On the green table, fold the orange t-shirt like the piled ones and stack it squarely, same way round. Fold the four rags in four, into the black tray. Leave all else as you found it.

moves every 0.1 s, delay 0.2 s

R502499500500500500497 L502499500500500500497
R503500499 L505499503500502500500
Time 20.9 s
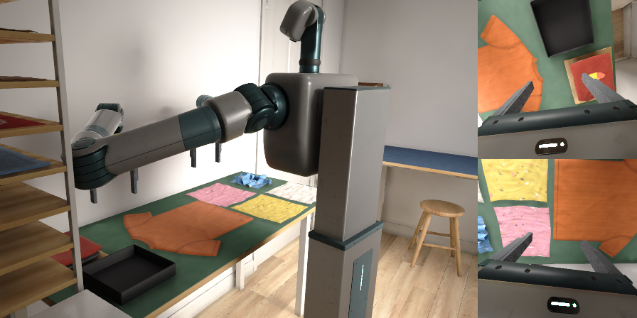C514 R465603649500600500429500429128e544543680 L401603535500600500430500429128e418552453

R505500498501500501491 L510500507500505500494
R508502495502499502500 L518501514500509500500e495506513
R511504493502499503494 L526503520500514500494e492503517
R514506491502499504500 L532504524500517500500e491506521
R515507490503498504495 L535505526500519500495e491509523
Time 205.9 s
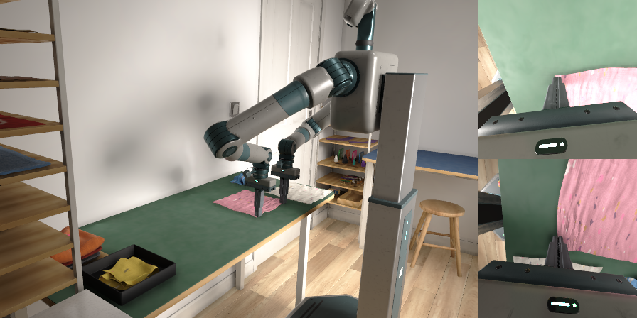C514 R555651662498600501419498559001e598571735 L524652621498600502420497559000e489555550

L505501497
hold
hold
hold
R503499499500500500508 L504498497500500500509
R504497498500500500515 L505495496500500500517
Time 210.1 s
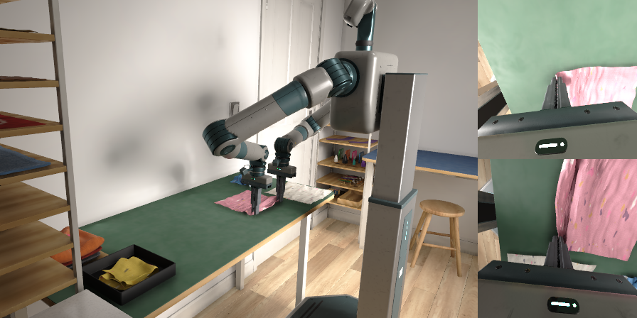C514 R551650666499600500419499559002e597569737 L520650626498600501420498559002e487554554

R483474514496500495500 L484474514496500496500
R482475515496500495500 L482474516495500495500
R482477516495500494500 L481477517495500494500
R481479517495500494500 L480479517494500494500
R480482518494500493500 L480481518494500493500
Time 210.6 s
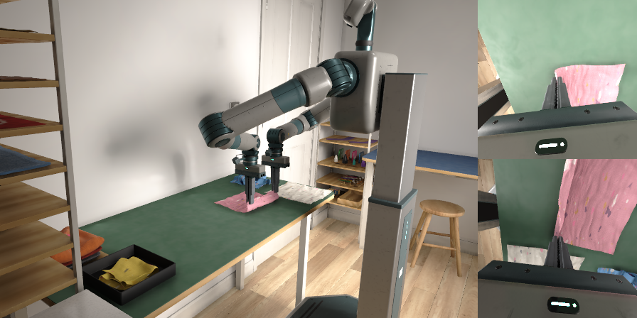C514 R545640671504600496419505559002e594562740 L514640631503600497420504559002e483548558

R479484518493500493500 L479483518493500492500
R478487519493500492500 L478486519493500492500
R477490519493500492500 L478490520493500492500
R477495519493500492500 L477495520493500492500
R477500520493500492500 L477500520493500492500
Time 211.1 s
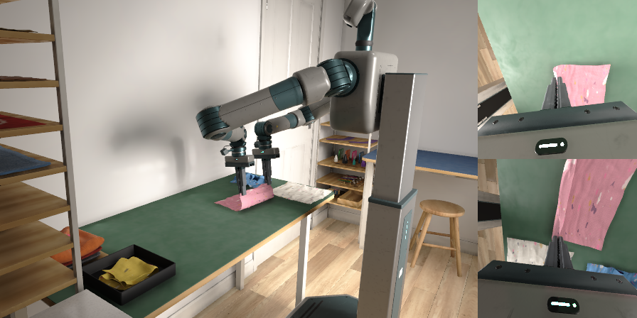C514 R537633678513599488420517558002e591556743 L506633638513599489420517558002e480543566

R478505520493500492500 L477505520494500492500
R478508520494500492500 L478508520494500492500
R479512519494500492500 L479511519494500493500
R479514518495500493500 L480513518494500493500
R480516517495500494500 L480516517495500495500e508508541
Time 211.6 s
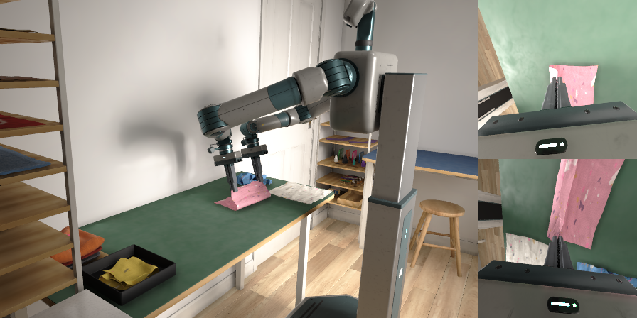C514 R528634686524595479423532555002e586553739 L497634646523595480423531556002e480543579

R481517516496500496500 L481518516496500495500e509509541
R482520516497500496500 L482520516496500496500
R483522515497500497500 L483522515497500497500
R485522513497500497500 L485522514497500497500
R488520511498500497500 L487520511498500498500
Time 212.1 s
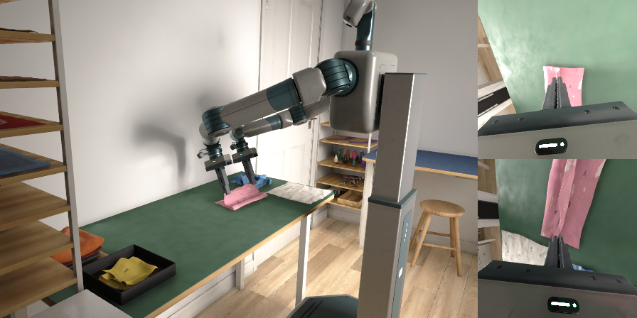C514 R520640693531591472426542553002e579554730 L489640653531591473426541553002e483546593

R492517508498500498500 L490517509498500498500
R495513506 L494513506
R498508504 L497508503
R500503502500500500500
hold
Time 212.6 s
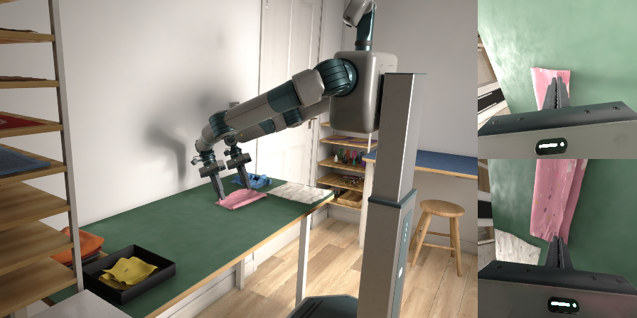C514 R515648697535588469428547551002e570556718 L484648658535589470428546552002e488551606

hold
R502499500
hold
hold
R504497499500500500509 L503498499500500500508
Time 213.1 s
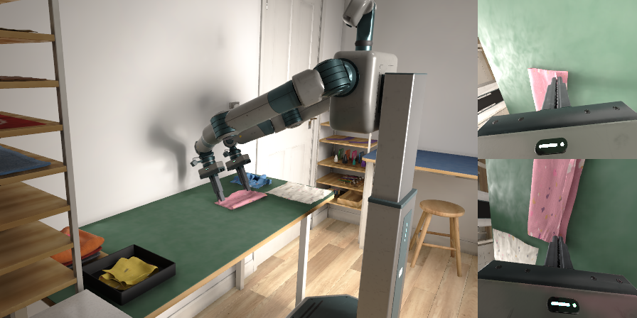C514 R514649698535588469428547551002e569556715 L483649658535589470428546552002e489552607

R506496498500500500520 L504497498500500500519
R507495497 L506496497
R507495497 L506495497
R503491499 L502491500
R499485502 L498485502
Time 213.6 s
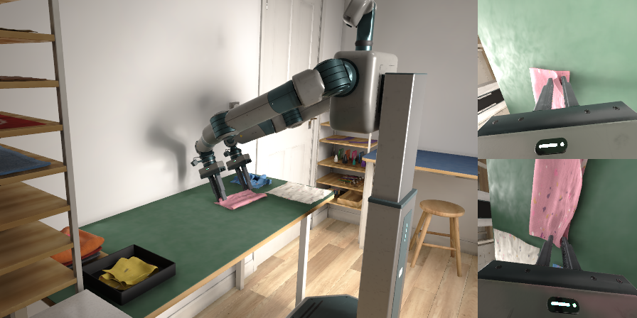C514 R515649698535588469428547551022e570556717 L484649657535589470428546552021e489552606

R495479505 L494479505
R493477507501500501496 L493477506500500500497
R495482506504500504500 L495482505503500504500
R498489503507500509496 L498489502506500508494
R504495499510500512500 L503495498510500512500e487490465
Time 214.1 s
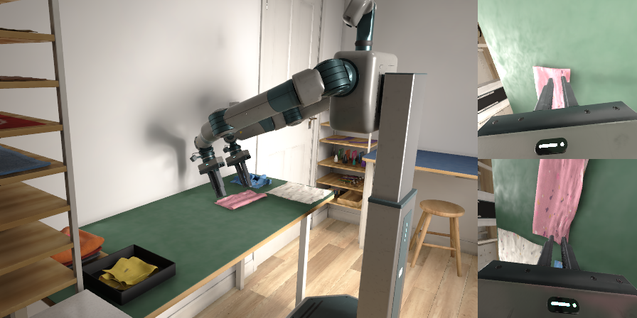C514 R513643699535588469428547551018e570554720 L482643659535589470428546552018e487549606

R509498495511500514496 L508498495511500514497
R512498492511500515500 L512499492512500515500
R515499490511500515500 L515499491512500515497
R516499488511500515500 L516499490513500514500
R516499488511500515496 L517499489513500514500
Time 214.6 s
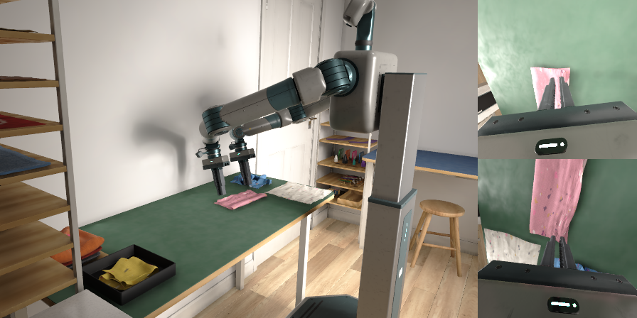C514 R515641698521596482422527556011e579552732 L484641658520596482422527557006e482545593

R516499488511500515500 L516499489513500514500
R515501489511500514500 L516500490512500513500
R516507489508500510500 L516506491509500510500
R515516490 L516515491505500505503
R512521492 L513522493502500502503
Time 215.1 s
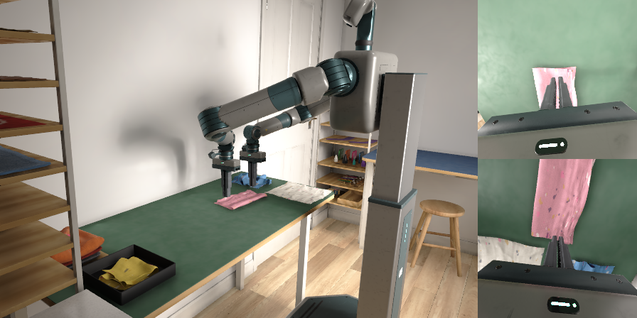C514 R520641694502600498419503559004e587553741 L489642653501600498419502559007e480545576

R508524495 L508523495
R505521497 L505521497500500500497
R503516499 L503516499
R502509499
R501504500500500501512 L502504500500500500512
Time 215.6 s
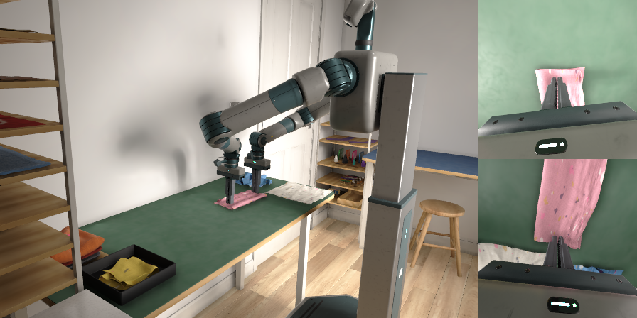C514 R524650691499600501419499559004e590557740 L492650651498600501419498559004e482549572

R499501502 L499501501
R497500503500500500513 L496500503500500500512
R495500505 L494499505e498497508
R494500505500500500512 L493499506500500500512
R493499506 L492499506
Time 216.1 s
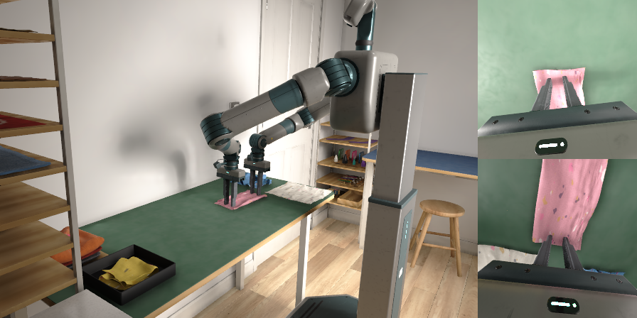C514 R523651691498600501419498559028e590558739 L492651651499600501419498559028e483550573

R493499506500500500512 L493499506500500500512
R492499507 L493499505
R492499506500500501512 L493499505500500501512
R492499506 L492499506
R493499505500500501512 L493499506500500501512
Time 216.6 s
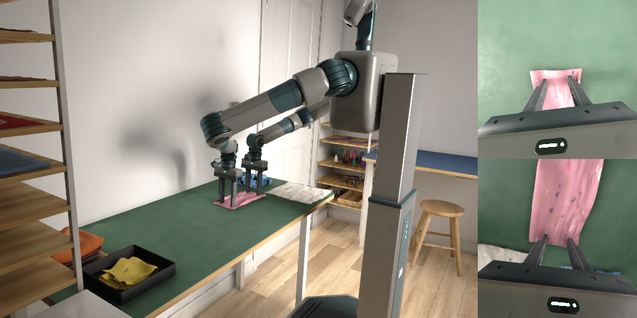C514 R520651694499600500419499559063e589558738 L489651654499600501419498559063e482549575

R493499506 L493499506
R493500505500500500512 L493499506500500500512
R493499506 L492499506
R493499505 L493499506
hold
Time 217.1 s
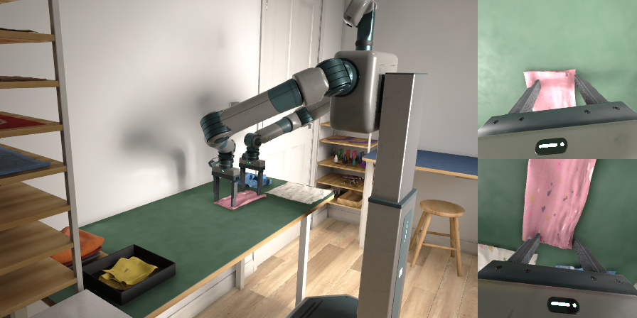C514 R517651696499600500419499559088e588557738 L486651656498600501419498559088e482549577

hold
hold
hold
R501491501 L501490500
R501482501500500500497 L501481500500499500497
R501474501 L501476500500496500500
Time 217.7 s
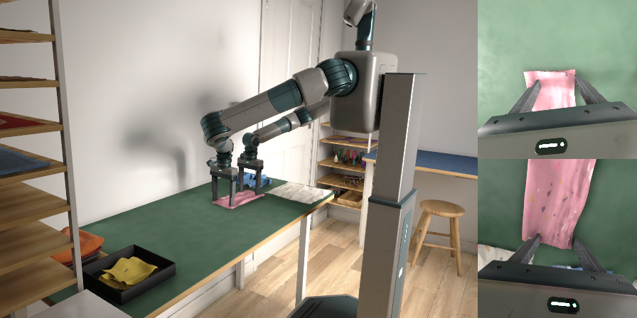C514 R515651697499600500419499559088e587557737 L484651657499600501419498559088e482549579

R502472500500500500496 L501477500500492500496
R504474500 L502483499500486500500
R506477502500500500496 L501489499500481500496
R509481503 L501494499500478499500
R512483504500500500495 L501496499500476499495
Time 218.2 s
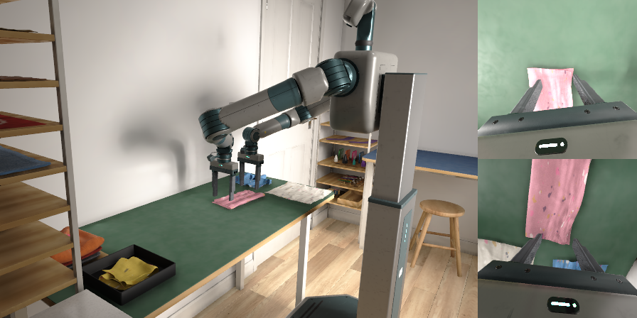C514 R516643697499600500419499559081e587553740 L484644657498600501416498554081e481546577

R515484506 L501497499500476499500
R518485506500500500495 L502497499500476499496e501502500
R521486508 L502498498500476499500
R524487509499500499496 L502498498500476499496
R528488511 L502498497500476499500
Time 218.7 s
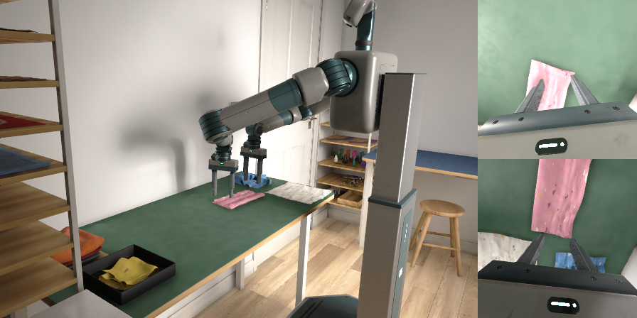C514 R520637699498600501419498559067e590549745 L484643657499600501403499526068e481547576

R531489512499500499495 L502498497500476499495
R534490513 L502498497500476500500
R536490513500500500496 L502498497500476500496
R539491515 L501498497500475500500
R542492516500500500495 L501498496500475499496
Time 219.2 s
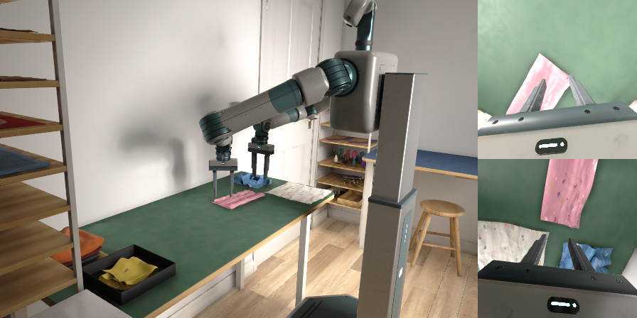C514 R530632703499600500419499559058e598547752 L485642656501600501400501494059e482549574

R545493518500500499500 L501498496500476499500
R548494518500500499496 L501498496500476499496
R550494519 L502499496500476499500
R553495520500500499495 L502499495500476499495e502503495
R556496522 L502499495501476499500e502503495
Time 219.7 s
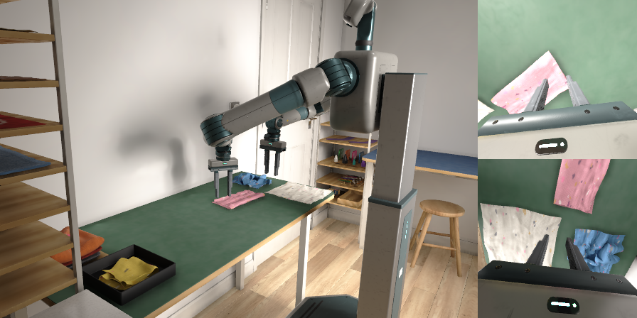C514 R545629708499600500419499559045e611545761 L485642655501600501407501462047e483551572

R558497522499500499497 L501499495500476499497e501502495
R555497521e552487519 L501499495500478499500
R551498519 L501499495500480500500
R541498516 L501499496500484500500
R532499512 L501499497500488500500
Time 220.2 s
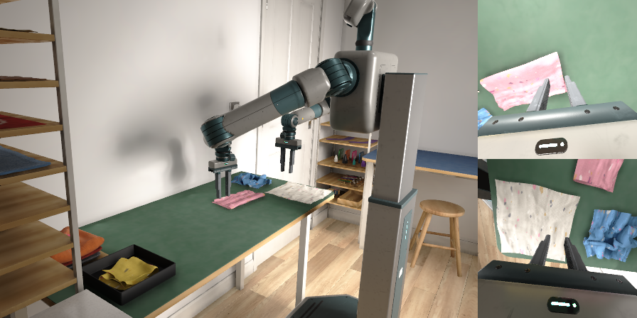C514 R566628716499600499419500559037e631542768 L485642653502600502424503435039e484552570

R521499507 L501499498
R512499503500500500497
hold
hold
hold
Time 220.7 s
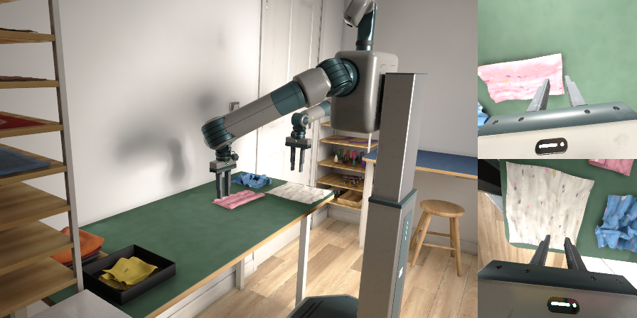C514 R578628720500600499419500559037e644539771 L485642652502600502435503424039e484553568

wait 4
R500500499 L500500498
hold
hold
L501503499
L501507498501499500500
L502514498
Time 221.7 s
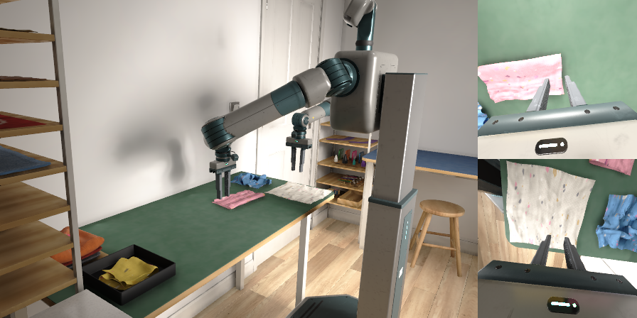C514 R578628720500600499419500559034e644539771 L485642652502600502435503424039e484553568

L502519498
L502520499
L502519499
L501515499
L501512499
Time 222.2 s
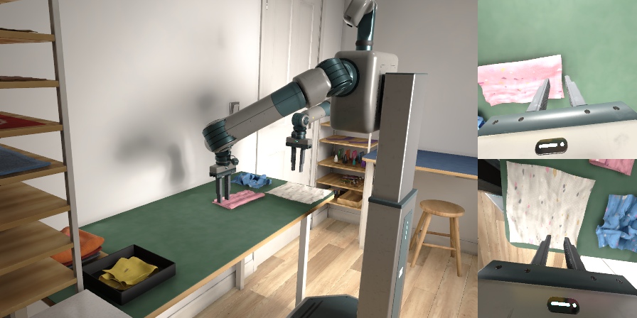C514 R578628720500600499419500559034e644539771 L485647651502600503436504424039e486555568

hold
hold
hold
hold
L500501499
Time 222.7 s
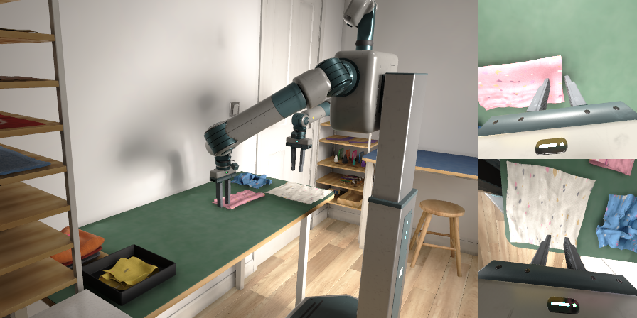C514 R579628720500600499419500559034e644539771 L485652651502600503436504423039e487558568

L500502499
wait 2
L501502500500500500493
L502502501500500500487
L503502503
L504502502500500500494
L504502503
L504502503500500500494
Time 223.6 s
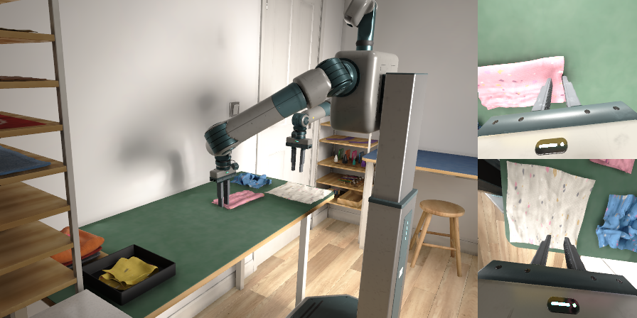C514 R579628720500600499419500559034e644539771 L485652652502600503436504423026e487558569

L505502504
L505502504500500500494
L506502504
L506502504500500500495
L506502504500500500495
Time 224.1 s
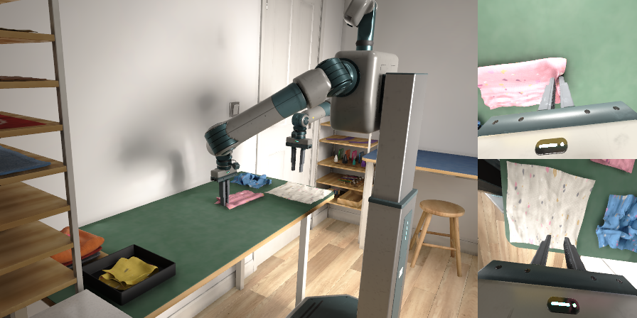C514 R578628720500600499419500559034e644539771 L486652653503600503436504423010e487558570

L506502504
hold
hold
L503503501500500500490
hold
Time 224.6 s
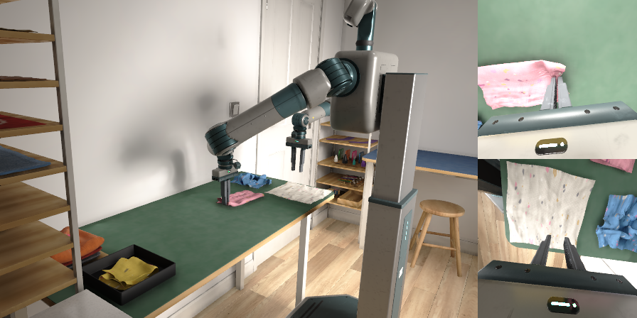C514 R578628720500600499419500559034e644539771 L488651654502600503436503423004e487559571

hold
L503498501
L505493504
L509485508500500501500
L511478512499500501500
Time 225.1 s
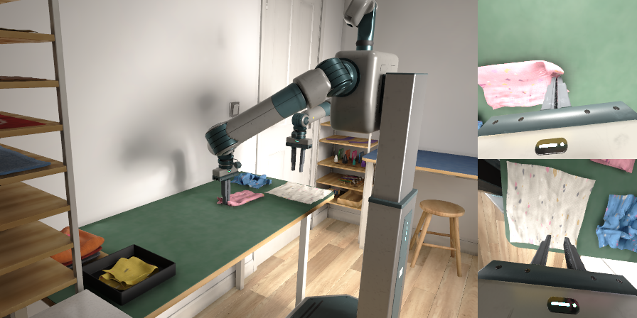C514 R579628720500600499419500559034e644539771 L488651655502600502436503423003e487559572

L513473515498500502500
R501499499 L514472517497500503500
L515473518496500504500e495491529
L516475519495500504500
L517478520494500504500
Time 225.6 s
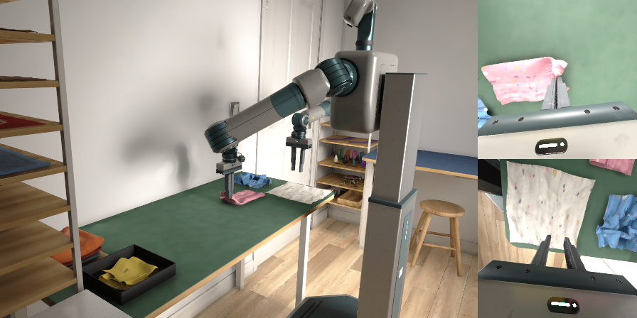C514 R579628720500600499419500559034e644539771 L492644659500600501436501423002e486557576

L518480521493500505500
L519483522493500505500
L520485523492500506500
L520490523492500506500
L520494524492500506500
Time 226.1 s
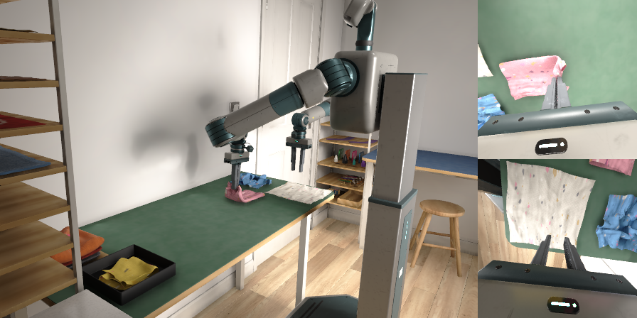C514 R578628720500600499419500559034e644539771 L498636667494600494436492424002e486555589

L520500524492500506500
L521505524493500506500
L521509523493501507500
L520511523493501506500
L519514522494500506500
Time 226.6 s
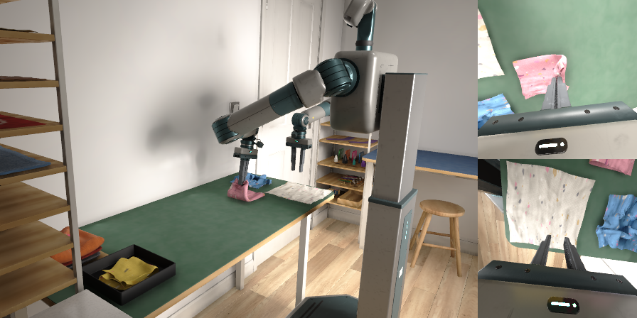C514 R578628721500600499419500559034e644539771 L506634676487598483437479425002e491556607

L518516521495500505500e524506539
L517519520496500504500
L516520519497500503500
L514521516497500503500
L512520514
